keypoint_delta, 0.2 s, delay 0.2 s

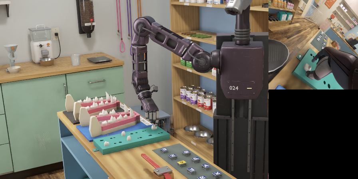R 56 655 1740, 1 100 0, 41 0 -91, 20, tips 13 17 104, 12 61 105, 6 37 62, -8 34 56, -18 33 50. Base. Camera 712, -1 27 96, 100 5 0

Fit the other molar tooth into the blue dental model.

R501518500498500504501500496t500500500i501501500m500500500r500500500l500500500 B500500500
